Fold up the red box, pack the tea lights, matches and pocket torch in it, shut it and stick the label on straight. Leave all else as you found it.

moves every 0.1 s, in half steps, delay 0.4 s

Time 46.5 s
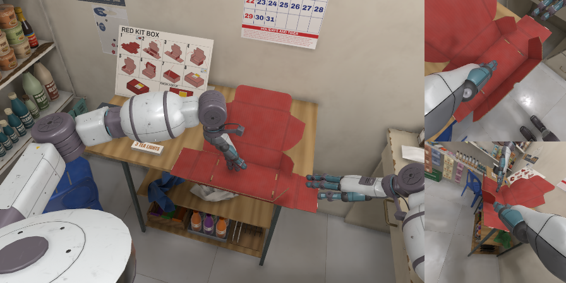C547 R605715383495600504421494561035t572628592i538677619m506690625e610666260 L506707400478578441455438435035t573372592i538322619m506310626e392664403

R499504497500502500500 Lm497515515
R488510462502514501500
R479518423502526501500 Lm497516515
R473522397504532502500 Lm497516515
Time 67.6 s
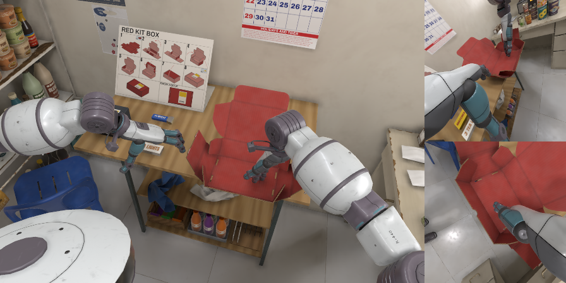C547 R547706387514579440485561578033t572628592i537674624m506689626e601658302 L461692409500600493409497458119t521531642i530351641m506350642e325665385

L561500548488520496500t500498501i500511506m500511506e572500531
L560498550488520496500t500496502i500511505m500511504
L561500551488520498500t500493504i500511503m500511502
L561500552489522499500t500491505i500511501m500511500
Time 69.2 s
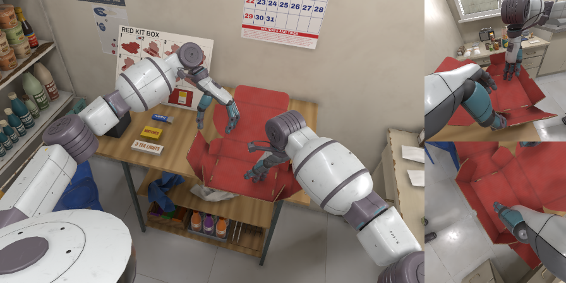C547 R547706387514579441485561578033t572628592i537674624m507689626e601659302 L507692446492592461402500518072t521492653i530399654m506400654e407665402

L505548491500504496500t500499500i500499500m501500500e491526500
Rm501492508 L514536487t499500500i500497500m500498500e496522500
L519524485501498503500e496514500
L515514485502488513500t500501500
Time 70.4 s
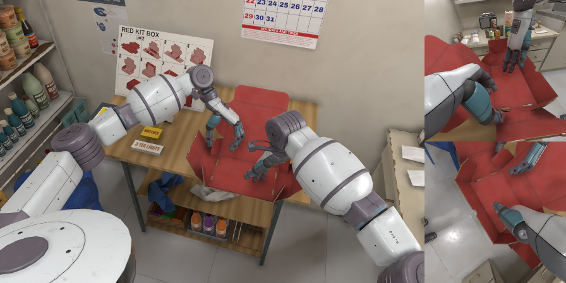C547 R547706387513579440485561578033t572628592i537674624m506690626e601659302 L511709440485591462401486507058t521481653i530403654m506403654e403672402

Lt500495500i500505500m500504500
Lt500495500
Lt500495500i500504500m500504500
Lt500496500i500504500m500504500
Lt500496500i500504500m500504500
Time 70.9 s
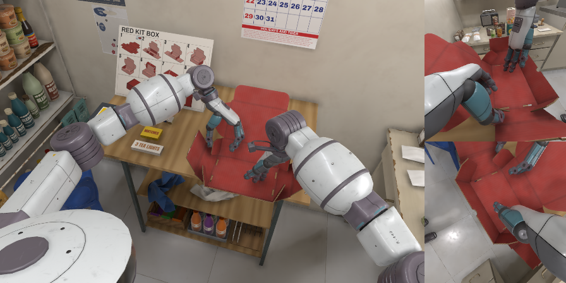C547 R547706387513579440485561578034t572628592i537674624m506690626e601659302 L511709440485591462401487507055t521480653i530405654m506404654e403672402

Rm501494506 Lt500496500i500504500m500504500
Lt500496500i500504500m500504500
Lt500496500i500504500m500504500
Lt500496500i500504500m500504500
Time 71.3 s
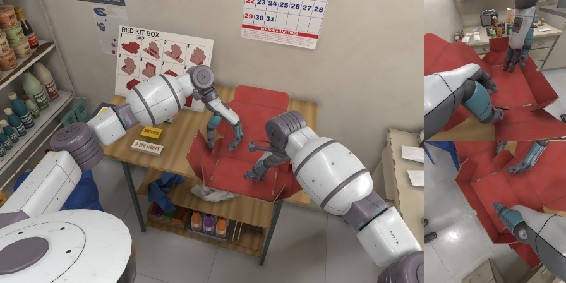C547 R547706387513579440485561578034t572628592i537674624m506690626e601659302 L511709440485591462401487507046t521475653i530410654m506409654e403672402

Lt500495500i500504500m500504500
Lt500495500i500504500m500504500
Lt500495499i500504500m500504500
Lt500495499i500504500m500504500
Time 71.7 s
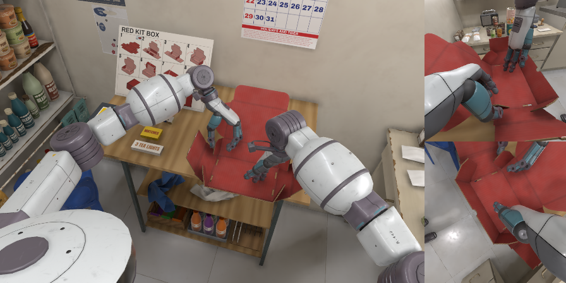C547 R547706387513579440485561578033t572628592i537674624m506690626e601659302 L511709440485591462401487507036t522471653i530415654m506414654e403672402

Lt499496500i500504500m500504500
Li500504500m500504500
Lt500497500i500504500m500504500
Lt500495500i500504500m500504500
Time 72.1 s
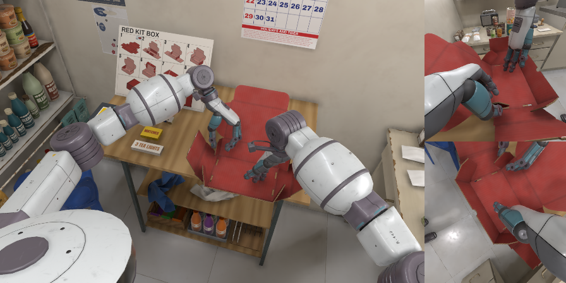C547 R547706387513579440485561578034t572628592i537674624m506690626e601659302 L511709440485591462401487507026t522466653i530420654m506419654e403672402

Rm500494507 Lt500495500i500504500m500504500
Lt500495500i500504500m500504500
Lt500495500i500505500m500504500
Lt500501500i500505500m500504500
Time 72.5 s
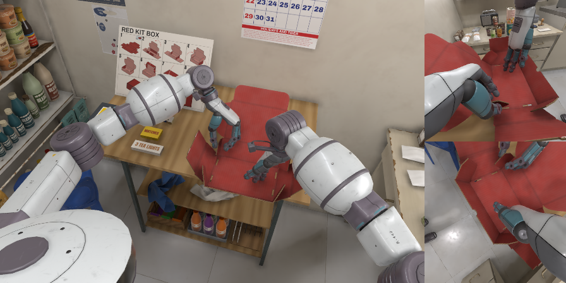C547 R547706387513579440485561578034t572628592i537674624m506690626e601659302 L511709440485591462401487507016t521462653i530425654m506425654e403672402

Li500505500m500504500
Rm501494506 Li500505500m500505500
Lm500505500
Lt500494499i500502499m500500499
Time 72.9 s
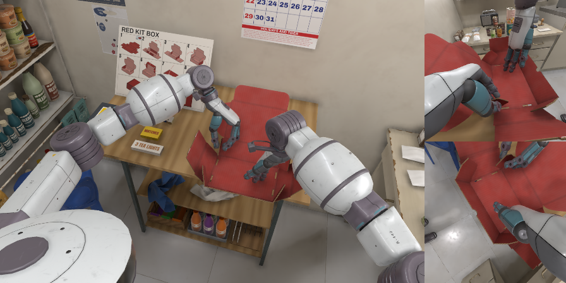C547 R547706387514579440485561578034t572628592i537674624m506690626e601659302 L511709440485591462401487507007t522457653i530430655m506429654e403672402

Lt501487497i500505498m500501499
Lt501482495i500508496m500503498
Li499509496m500506497
Li499510496
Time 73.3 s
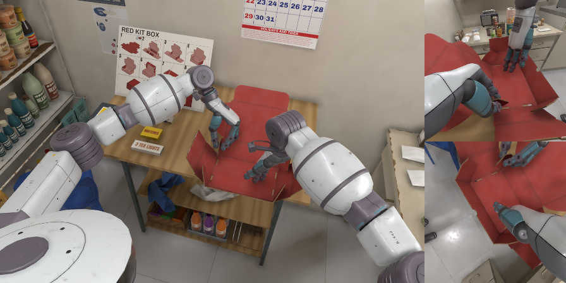C547 R547706387514579440485561578033t572628592i537674624m506690626e601659302 L511709440485591462401487507004t521459653i530436654m506434654e403672402

hold
L502504501502498501500t502486496
L503504490513494500500
L501506478528492499500e435496507
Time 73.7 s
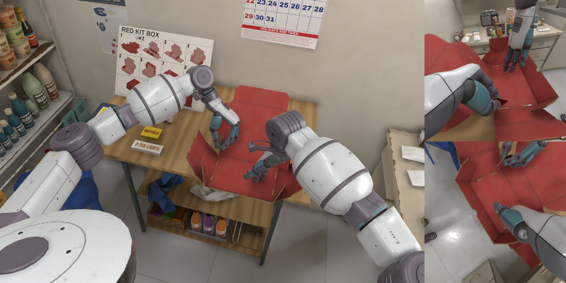C547 R547706387513579440485561578034t572628592i537674624m506690626e601659302 L511709440485591462401487507000t521454653i529437654m505434654e403672402

L495510470538492497500e418494506
L494514469540496494500e418498502
L494518469539498491500
L493522471537500490500
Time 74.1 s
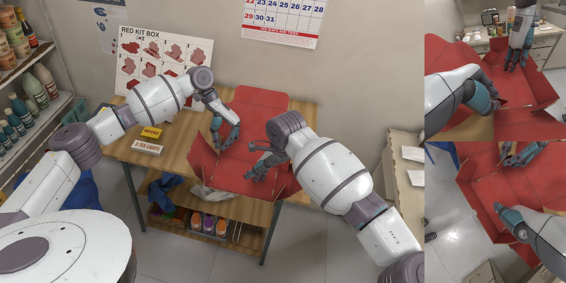C547 R547706387513579440485561578033t572628592i537674624m507689626e601659301 L511709438486595471401486503000t521454653i529437654m505434653e397672402

L492526473537500490500
L493528476533498493500
Rm501494507 L497532489515496497500
L504536502495494502500
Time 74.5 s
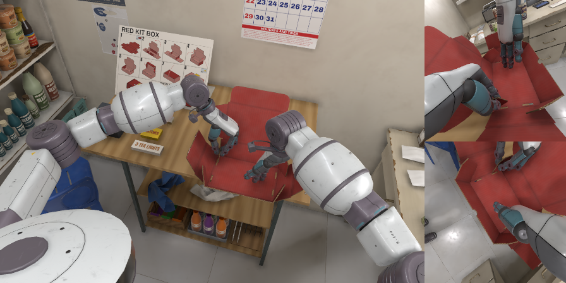C547 R547706387513579440485561578034t572628592i537674624m506690625e601659302 L510712433492600499400492498000t521454653i529437654m505434653e381672402

L507540513484492505500e520508501
Rm501493508 L505544516480492508500
R503522499 L502538517474496507500t502485495m501503499
L501526514469498504500
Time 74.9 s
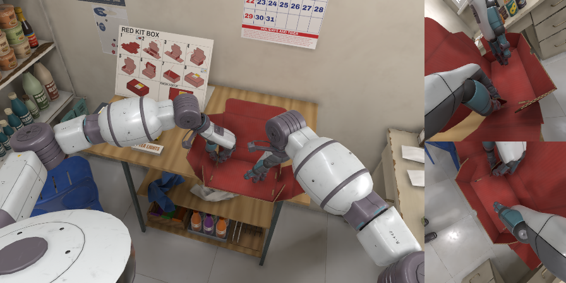C547 R547706386513579440485561578034t572628592i537674624m506690625e601659302 L509715429496599513400496495000t521455653i529437654m505434653e375674402

Rm501494507 L501520512476500503500
Rm501492508
L500520509495498502500
Rm501493507
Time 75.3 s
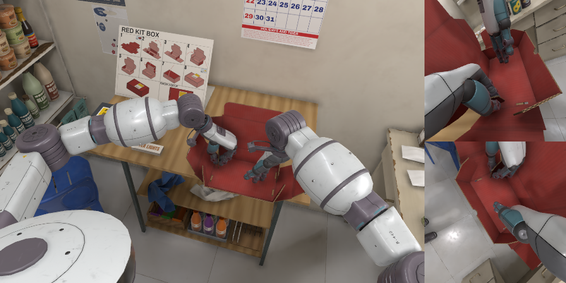C547 R547706386514579440485561578034t572628592i537674624m506690625e601659302 L509719430492600496401492493000t521455653i529438653m506435653e380675402

Rm502493507 L501522507
R504522497 L501526507
Rm502492508 L501532507
L500534509
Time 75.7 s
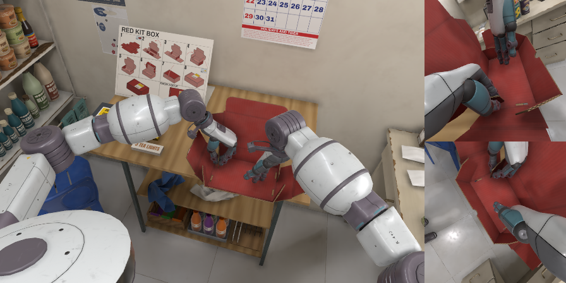C547 R547706386514579440485561578034t572628592i537674624m506690625e601659302 L509719430492599493401491494000t521455653i529438653m506435653e381676402

L502532510494498503500
Rm502491509 L502526510
R505524498m502491510
L500526509
Rm502490511
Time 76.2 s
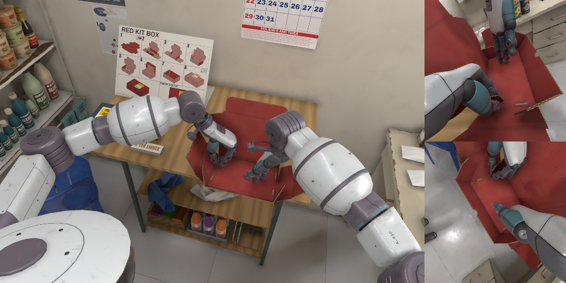C547 R547706386514579440485561578034t572628592i537674624m506690624e601659302 L509721430492599493401492493000t520455653i529438653m506435653e381677402

R503516499
R503480504 L502530510
R503440506e484470535 L500534509
R504410509487498500500m500498503e486458531 L500532509
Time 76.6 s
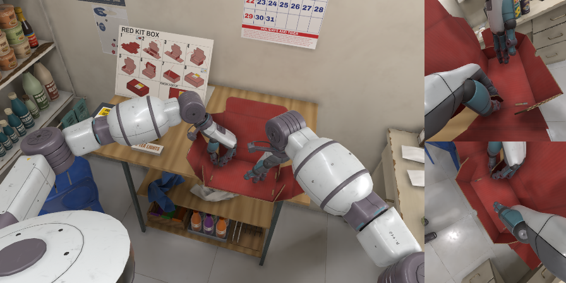C547 R547707386514579440485561578034t572628592i537674624m506690625e601659301 L509721430492599493401492493000t520455653i529438653m506435653e381677402

R507404504497498501500m499506494e493460512 L498534508t503484495i500507497
R519426490509496505500m499507492e512472468 L498536508
R535450476522494509500m499506493e528486429
R543482466528494510500 L499538506
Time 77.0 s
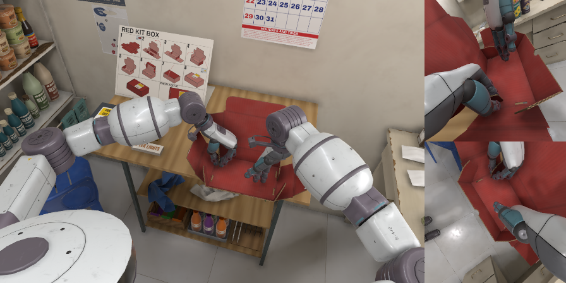C547 R548695386514575436485566574030t572628592i537674624m508682634e599654305 L510721430492599493401492493000t521455653i529439653m506436652e381677402

R546504465531494510500
R545512470533494511500 L499540506
R543518471532492512500
R543518471532492512500
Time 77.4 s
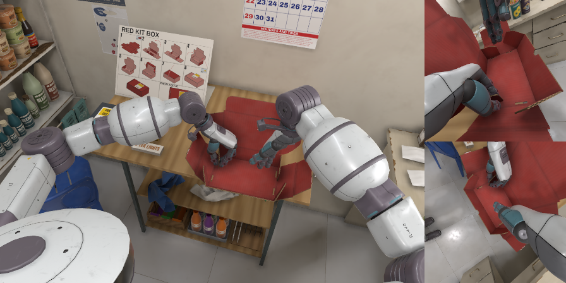C547 R553684381512584448479554582033t572628592i537674624m507690626e604651293 L510721431492599493401492493000t521455653i530439653m506436652e381677402

R543518475533494511500
R541518479533494511500
R537518481530494511500
R525514491519496508500
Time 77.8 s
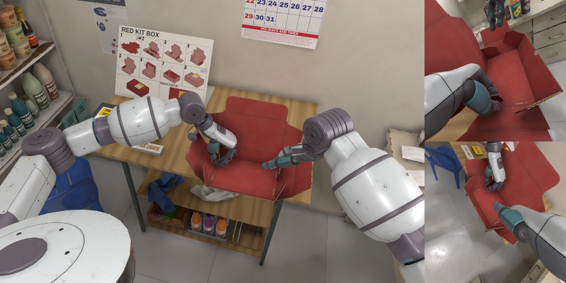C547 R560686376509594467472534590034t572628592i537674624m506690625e610655269 L510721431492599493401492493000t521455653i530439653m506436652e381677402

R513508500
R502506508
hold
hold
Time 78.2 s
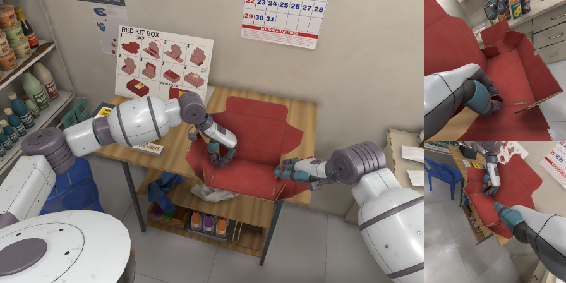C547 R568688371503599490466511593034t572628592i537674624m506690625e610656248 L510721431492599493401492493000t521455653i530439653m506436652e381677402

hold
R503506506
R504506509
hold
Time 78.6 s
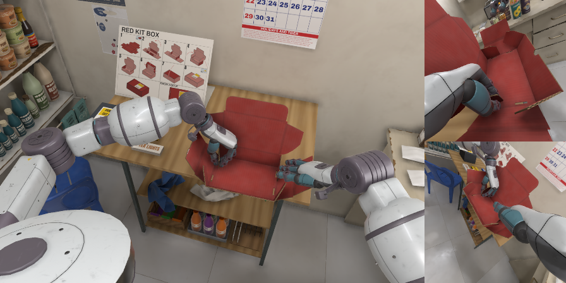C547 R568689371503600491466509593034t572628592i537674624m506690625e610657248 L510721431492599493401492493000t521455653i530439653m506436652e381677402

hold
hold
Rt505498500i500503496
Rt529474511i498499500m500496503
Rt536434532i496496502m500487507
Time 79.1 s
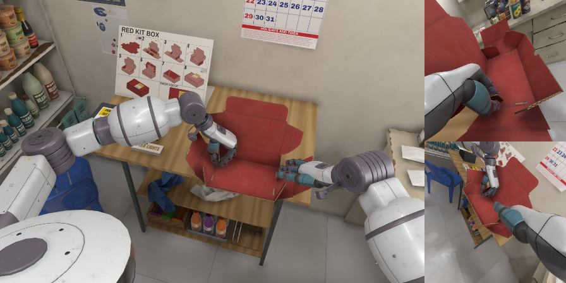C547 R568689371503600491466509593034t572628592i537674624m506690625e610657248 L510721431492599493401492493000t521455653i530439653m506436652e381677402

Rt510396546i494489505m499478506
Rt456377538i495492502m499479501
Rt416392508i497495501m500489498
Rt434436492i499497500m500494498
Rt465470486i500497501
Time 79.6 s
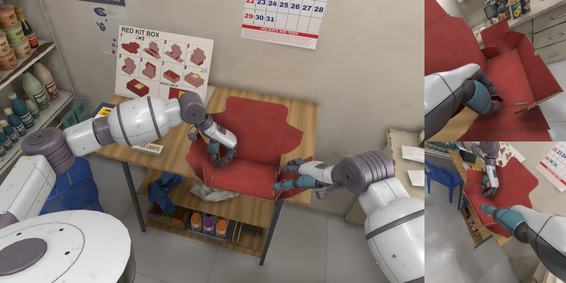C547 R568689371503600491466509593103t602544633i532665630m506670634e610657248 L510721431492599493401492493000t521455653i530439653m506436652e381677402

Rt489489493
Rt495496494
Rt495499497
R518514505507496504500t499504502i500496504m500496504
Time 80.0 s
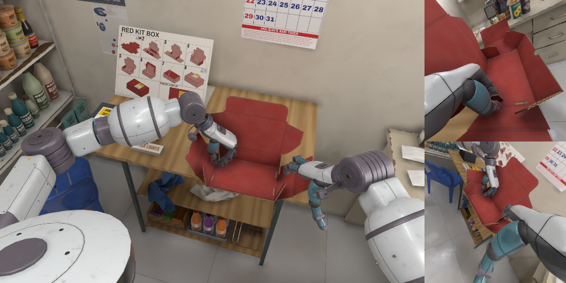C547 R568689371503600491466509593119t527460636i530660630m506661631e610657248 L510721431492599493401492493000t521455653i530439653m506436652e381677402

R546528506519492510500t500507507i500493507m500493507
R572540504528488515500t501510509i500490509m500490509
R580546502530486516500t500511508i500489509m500489509
R580548502530486516500t500511508i500489509m500489509
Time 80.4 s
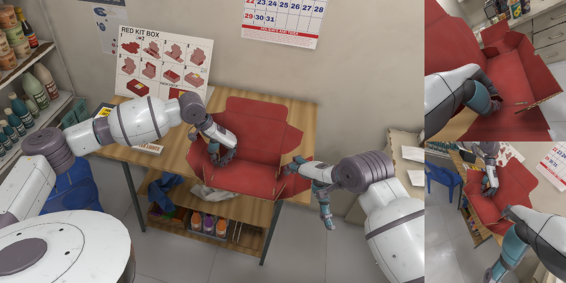C547 R570690372501600495463505593119t521458632i530658633m506658634e610657247 L510721431492599493401492493000t521455653i530439653m506436652e381677402

R578548503529486518500t500509505i500489508m500489508
R577548504529486518500t500505504i500489508m500489508
R577546504530486516500t500503502i500489507m500489507
R569552507528488515500t500502501i500489506m500489505
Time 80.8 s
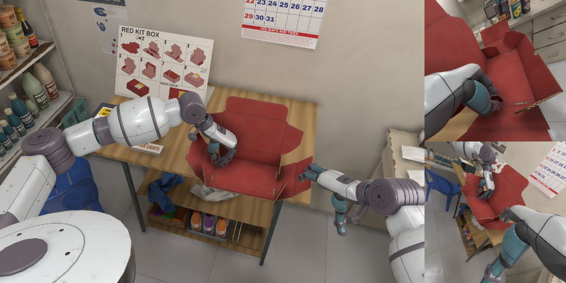C547 R583697372491599513456484588119t521469642i530646643m506647644e608657232 L510721431492599493401492493000t521455653i530439653m506436652e381677402

R552560514523490512500t500503502i500489505m500489503
R524566519516492508500t500506503i500489502m500489501
R494564524t500508505i500489501m500490501
R466546530t500510505i500494500m500495500
